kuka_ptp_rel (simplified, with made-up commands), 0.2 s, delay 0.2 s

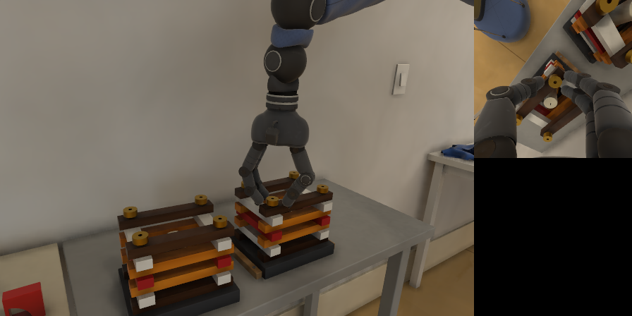R joints 115 36 -115 126 -71 11 157, 613 -144 177, 1 1 -100, 94 34 1, 34, tips 0 -28 176, 15 30 178, -15 27 178. Torso joints 631. Base. Camera 261 379 456, 63 -72 -31, -75 -66 2

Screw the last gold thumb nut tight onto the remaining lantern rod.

PTP_REL {A1 0.85, A2 -0.25, A3 -0.79, A4 -0.08, A5 0.73, A6 0.53, A7 -3.96}
GRIP(32.5)
SET_torso({t1 -1.0})
